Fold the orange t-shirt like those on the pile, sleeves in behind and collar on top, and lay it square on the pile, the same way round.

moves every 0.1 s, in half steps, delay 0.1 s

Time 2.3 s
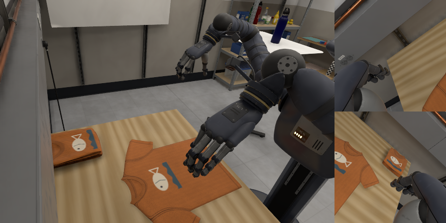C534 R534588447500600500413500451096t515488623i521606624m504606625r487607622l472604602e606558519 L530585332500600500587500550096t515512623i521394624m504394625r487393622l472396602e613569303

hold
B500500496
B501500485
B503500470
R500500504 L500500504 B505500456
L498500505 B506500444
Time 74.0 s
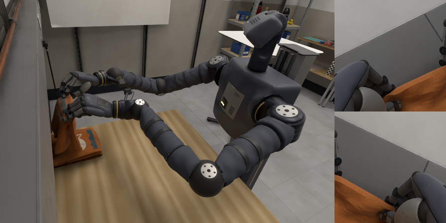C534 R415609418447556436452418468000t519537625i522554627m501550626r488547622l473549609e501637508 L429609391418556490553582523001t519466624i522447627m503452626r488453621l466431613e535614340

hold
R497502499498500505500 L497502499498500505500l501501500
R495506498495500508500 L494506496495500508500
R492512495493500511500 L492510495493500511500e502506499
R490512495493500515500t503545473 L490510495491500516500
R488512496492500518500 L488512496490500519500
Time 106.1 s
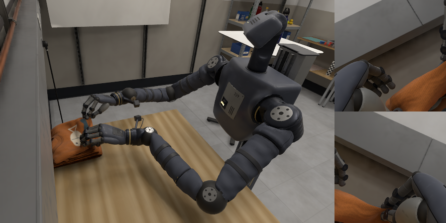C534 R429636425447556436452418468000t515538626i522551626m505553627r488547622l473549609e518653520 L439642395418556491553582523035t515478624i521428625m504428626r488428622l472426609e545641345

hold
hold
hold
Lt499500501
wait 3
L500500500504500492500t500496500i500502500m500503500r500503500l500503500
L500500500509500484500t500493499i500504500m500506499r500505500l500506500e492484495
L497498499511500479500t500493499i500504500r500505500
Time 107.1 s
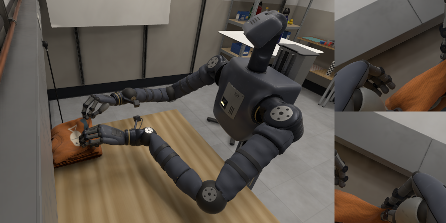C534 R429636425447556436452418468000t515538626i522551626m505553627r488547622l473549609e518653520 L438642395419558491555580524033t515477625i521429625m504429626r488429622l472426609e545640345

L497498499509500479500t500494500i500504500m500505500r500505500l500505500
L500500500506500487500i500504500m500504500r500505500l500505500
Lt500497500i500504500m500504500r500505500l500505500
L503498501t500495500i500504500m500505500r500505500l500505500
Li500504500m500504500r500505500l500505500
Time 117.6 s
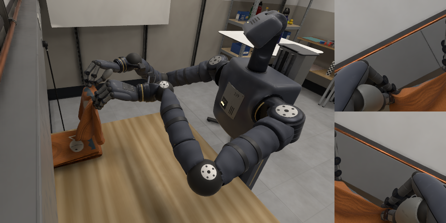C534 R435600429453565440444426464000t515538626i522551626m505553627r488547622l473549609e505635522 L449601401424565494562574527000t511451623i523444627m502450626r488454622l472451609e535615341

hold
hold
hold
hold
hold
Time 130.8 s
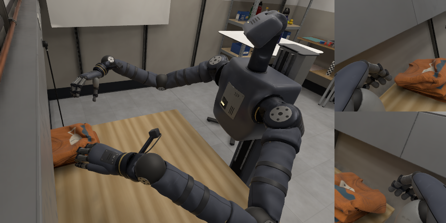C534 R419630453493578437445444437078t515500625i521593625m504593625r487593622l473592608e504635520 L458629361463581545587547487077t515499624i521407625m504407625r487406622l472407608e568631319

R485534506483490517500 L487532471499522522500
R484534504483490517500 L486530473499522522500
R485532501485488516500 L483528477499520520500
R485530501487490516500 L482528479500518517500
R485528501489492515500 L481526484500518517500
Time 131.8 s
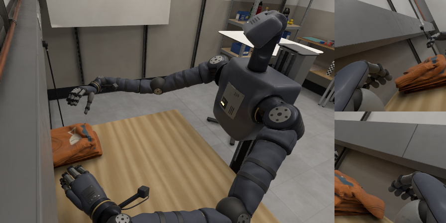C534 R411645453487557419473419448078t515500625i521593625m504593625r487593622l473592608e499633505 L449642350456569558560570462077t515499624i521407625m504407625r487406622l472407608e557639332

hold
hold
hold
L500500500e506490487
Le511480477
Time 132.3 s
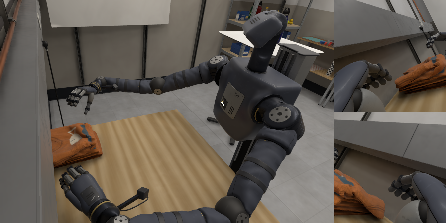C534 R411645453487557419473419448078t515500625i521593625m504593625r487593622l473592608e499634505 L449642351456569558560570462077t515499624i521407625m504407625r487406622l472407608e557640332

Le510476475
Le509476478
Le507476478
hold
hold
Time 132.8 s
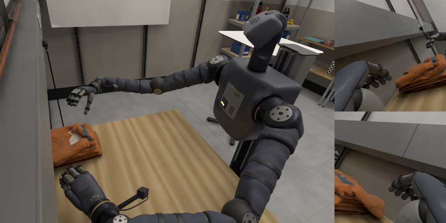C534 R411645453487557419473419448078t515500625i521593625m504593625r487593622l473592608e499634505 L449642350456569558560570462077t515499624i521407625m504407625r487406622l472407608e559634326

hold
hold
Re496494508
hold
Re497492516
R500500500
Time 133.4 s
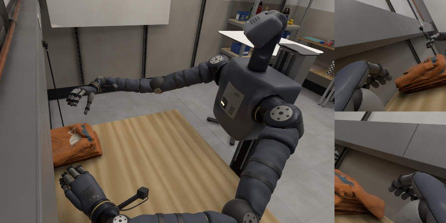C534 R411645453487557419473419448078t515500625i521593625m504593625r487593622l473592608e499633506 L449642350456569558560570462077t515499624i521407625m504407625r487406622l472407608e559633325

hold
hold
Rt500499500i500499500m500499500l500499500 L498500501t500498500m500501500l500501500
R500502494500504500500t500508500i500495500m500495500r500496500l500495501 L494500507496496500500t500490500i500509500m500509500r500509500l500510501
R499506485500512500500t500509500 L487500516490492502500t500487500i500512500m500512500r500511500l500506501
R499508479500516500500t500504500i500495500m500495500r500496500 L483500523484488502500i500511500m500511500r500511500l500504500e505492490
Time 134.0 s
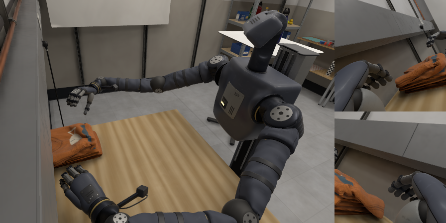C534 R411645452485557419471419448071t515504625i521590625m504590625r487591622l473586610e499633508 L448642351455570556561569461066t515493624i521413626m504412625r487411622l473414610e559633325

R498508477499520503500t500502500i500496500m500495500r500496500l499502499 L478500527479486501500t500489500i500504500m500503500l500502500e502486489
R497508474499522503500t500503500m500499500r500496500e529542510 L474500529477486502500t500499500i500502500m500502500e497482493
R498510471500524500500t501519498i500491500m500496499 L473502531477486502500t500491499i500506499m500504499l500502500
R497510469500524500500t500501500i500498500m500499500 L472502534477484500500t500502500i500501500m500502500r500501500
R499510468499524503500i500501500 L470504535475482501500
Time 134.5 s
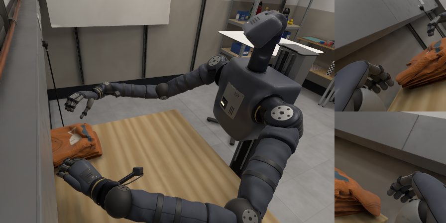C534 R410648445469557424462419455051t516517624i521581625m504584625r487585622l473583611e507644510 L441643358449578535565562456044t515481624i520423625m504422625r487419622l473418609e559630323

R497510469499524503500 L472502534475482503500
R497510469499524503500 L471502532475484503500
R498510471500524500500 L473502531477486502500
R498510473500522500500 L476502528479486501500
R498506477500518500500 L479502525483488500500
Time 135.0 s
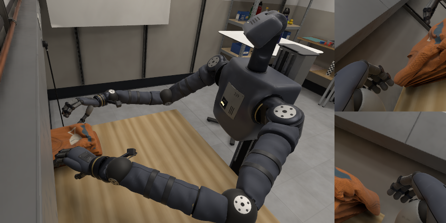C534 R408650437453556432454419464060t515509625i521584625m504585625r487585622l473583611e513652508 L434644366444582510571554454049t515485624i521421626m504421625r487420622l473418609e553620323

R499506481501514502500 L484502519485490501500e478498517
R498502490 L491502510492494501500
hold
L499498498
hold
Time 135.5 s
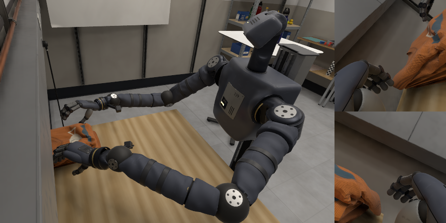C534 R408651434447556436452418468060t515509625i521584625m504585625r487585622l473583611e514654507 L431645369443582500573550454049t515485624i521421626m504421625r487420622l473418609e549619326

R499500498 L498498501
R497502493 L490498508
R495502487 L481498513
R491502482 L477498517
R486502480 L473500519
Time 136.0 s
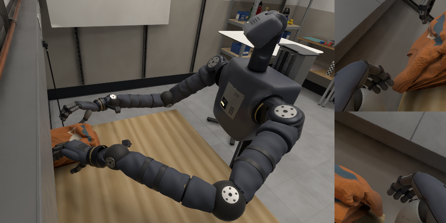C534 R407652432447556436452418468060t515509625i521584625m504585625r487585622l473583611e514654506 L428644371443582500573550454049t515485624i521421626m504421625r487420622l473418609e547619328

R485502476 L473502519
R482502475 L473502519
R479500474 L477504517
R476502475 L480506514
R477500466 L485508510
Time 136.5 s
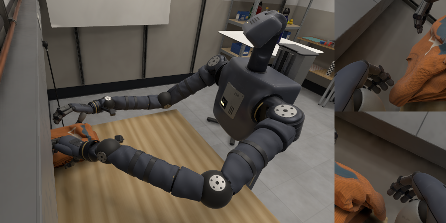C534 R401652429447556437452418468060t515509625i521584625m504585625r487585622l473583611e510651498 L421645377443582499573550453049t515485624i521421626m504421625r487420622l473418609e540618335

R502504495 L506502483 B500500501
R502502495502500499500
hold
hold
hold
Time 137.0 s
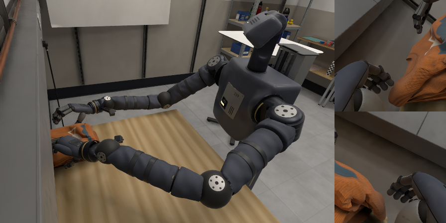C534 R402652428447557437452419467060t515509625i521584625m504585625r487585622l473583611e510651497 L421645376443582499573550453049t515485624i521421626m504421625r487420622l473418609e540618335

Rt500504500i500495500m500495500r500495500l499503498 Lt500495500i500505500m500505500r500505500l500504500
R501500497l499503498
Ri500495500m500495500r500495500l499503498 Li500505500m500505500r500505500l500504500
Rt500504500i500495500m500495500r500495500l499503498 Lt500496500i500506500m500505500r500506500l500504500
R501500497t500504500i500495500m500495500r500495500l499503498 L500500500i500506500m500505500r500506500l500504500
Rt500504500i500495500m500495500r500495500l499503498 Lt500496500i501506500m500505500r500506500l500504500
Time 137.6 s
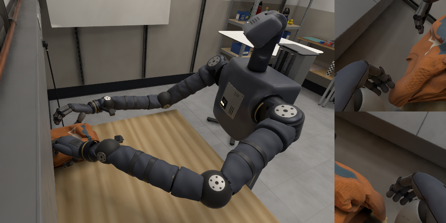C534 R402652428447557437452419467050t515513625i521578625m504578625r487579622l473583611e510651497 L421645376443582499573550453037t515480624i520427626m504427625r487427622l473423609e540618335

Rt500504500i500495500m500495500r500494500l499508498 Lt500496500i501506500m500505500r500506500l500504500
Rt500505500i500495500m500495500r500494500 Lt500496500i500506500m500505500r500506500l500504500
Rt500505500i500495500m500495500r500494500 L501500497t500496500i500506500m500505500r500506500l500504500
Rt500505500i500495500m500495500r500494500 Lt500496500i500506500m500505500r500506500l500505500
Rt500505500i500495500m500495500r500494500 Lt500495500i500506500m500505500r500506500l500505500
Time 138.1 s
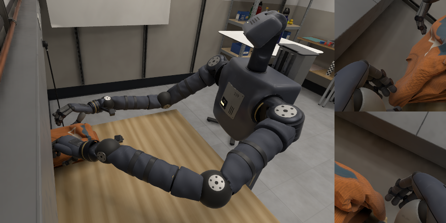C534 R402652428447557437452419467035t515520625i521570626m504570625r487570622l472590609e510651497 L421645376443582500573550453023t515474624i521437626m504436625r487436622l473429609e540618335

Rt499506500i500494500m500495500r500494500 L500500496t499495500i500506500m500505500r500506500l500505500
Rt499506500i500494500m500495500r500494500 Lt499495500i500506500m500505500r500506500l500506500
Rt500506500i500494500m500495500r500494500 L501500497t500495500i500507500m500505500r500506500l500506500
R501500497t500506500i500494500m500495500r500494500 Lt500495500i500507499m500505500r500506499l500506500
Rt500505500i500494500m500495500r500494500 Lt500495500i500507498m500505500r500506499l500506500
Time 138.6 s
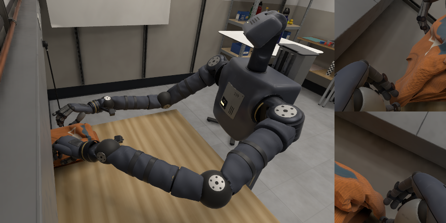C534 R402652428447557437452419467018t515529625i521561626m504562625r487561622l472590609e510651497 L421645376443582500573550453007t515467624i521446626m504443625r487446622l472438609e540618335

Rt500506500i500494500m500495500r500494499 Lt500495500m500505500r500505500l500506500
Rt500506500i500494500m500495500r500494499 Lt500494500m500505500l500506500
Rt500506500i500493500m500494500r500494500 Lt500493499m500505499l500506500
Rt500506500i500493499m500494500r500495500 Lt500492499m500504500l500505500
Rt500506499i500494498m500494499r500496500 Li499503499
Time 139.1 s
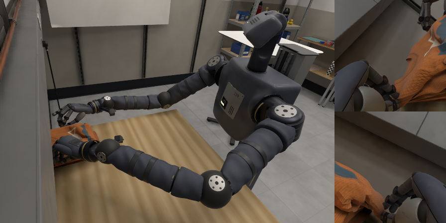C534 R402652428447557437452419467001t515537625i521553626m504554626r487551622l472591609e510651497 L421645376443582500573550453000t515462625i522449626m504451625r487453622l472448610e540618335

Rt500509499m500494499 Lt502483494i498508497m500503498
Rt500508499m500496500 Lt504467484i497518492m501508495
Rt501508497m500499499 Lt508454471i497527486m501512492
Rt503526489i498485494m501494497l501499500
Rt506540477i497476489m501490494l501498501 Lt507461474
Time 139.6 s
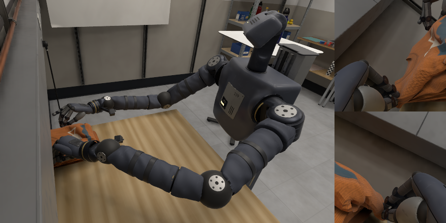C534 R402652428447557437452419467000t514540626i522551626m504548626r487547622l472591609e510651497 L421645376443582500573550453000t514454623i523449626m505452625r487453622l472451610e540618335

Rt507543472i495474486m501488493l500497501 Lt507465476
Rt507538474l500497501 Lt508465476
Rl500499500 Li497521488
Rm501486492
Rl501500500
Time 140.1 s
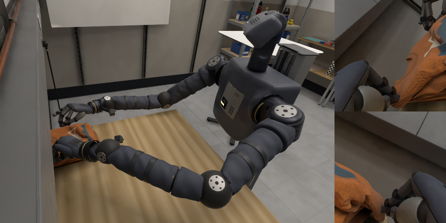C534 R402652428447557437452419467000t513549622i521546624m504550626r488547621l472587610e510651497 L421645376443582500573550453000t513451622i521453624m504451626r487453622l472451610e540618335

Rl500499500 Li497521488
hold
Rt509535476
Rl500499500
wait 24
R506500498t508531480i497482490m503489494r500502501l500499500 L503500497t507469479i497518490m501511493r500498500l500498500
R508500499t505509494i499501499m501502498r499513502 L507500495t504491494i499500498m500496498r500491501l498491501
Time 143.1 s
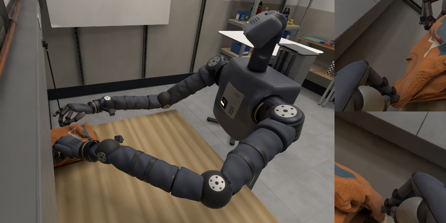C534 R402652428447557437452419467000t513551622i521546624m502549625r487547622l472585610e510651497 L421645376443582500573550453000t513451622i521454624m504451626r487453622l472451610e540618335

R510500503t503478503i500522502m501521501r498524502l500498500 L508498493t502521502i501479502m500478501r498475501l499475501
R510496505498500501500t503467504i500532502m500528501r500528500l500499499 L509498495t502535504i501472502m500476501r499474500l500474500
R512498508t503465504i501524501m501520501r500516499l500499499 L509498497t503535504i501474501m500483500r501482499l501483499
R513498506t501479501i500515499m502512499r501506499 L509500497t501520501i499485499m501488499r502489499l501490499
R513498506r501505499l500499500 L509498495m501493500l501494499
